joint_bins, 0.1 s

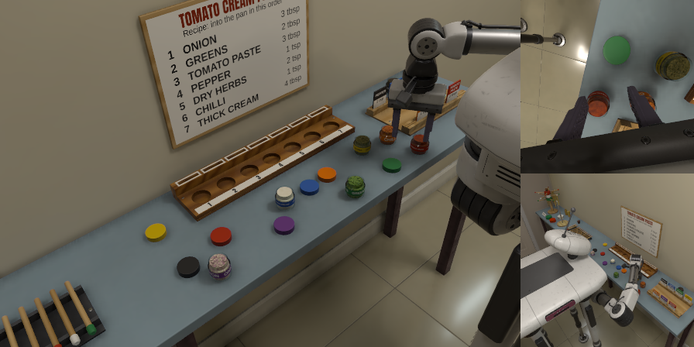R joints 102 110 -65 137 121 -92 99, 500 -126 785, 0 0 -100, 86 51 0, 57. Torso joints 364. Base. Camera 16 618 1379, 65 -43 -63, -61 -79 -8

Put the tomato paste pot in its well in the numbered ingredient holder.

128 128 128 128 128 128 128 133 128 128 128 128
